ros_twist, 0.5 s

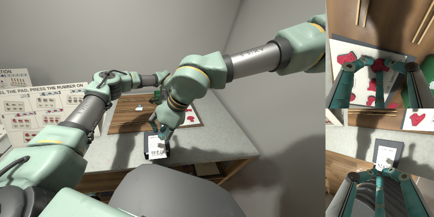R 335 102 200, -1 33 -94, 3 -94 -33, 12, tips 0 -14 147, 12 7 147, -12 7 147. L 612 158 30, 1 0 -100, 36 93 1, 31, tips 0 21 145, 22 -13 147, -22 -13 147. Base. Camera 106 24 536, 71 21 -67, 28 -96 0

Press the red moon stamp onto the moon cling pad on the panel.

right_twist: {linear: {x: 0.001, y: 0.000, z: 0.000}, angular: {x: 0.00, y: 0.00, z: 0.00}}
right_gripper: {position: 0.012}
right_thumb: {thumb_x: 0.000, thumb_y: 0.000, thumb_z: 0.000}
right_index: {index_x: 0.000, index_y: 0.000, index_z: 0.000}
right_middle: {middle_x: 0.000, middle_y: 0.000, middle_z: 0.000}
left_twist: {linear: {x: 0.001, y: 0.001, z: 0.015}, angular: {x: 0.00, y: 0.00, z: 0.00}}
left_gripper: {position: 0.037}
left_thumb: {thumb_x: 0.000, thumb_y: 0.006, thumb_z: 0.002}
left_index: {index_x: -0.003, index_y: 0.003, index_z: 0.000}
left_middle: {middle_x: 0.000, middle_y: 0.000, middle_z: 0.000}
cmd_vel: {linear: {x: 0.000, y: 0.000}, angular: {z: -0.002}}
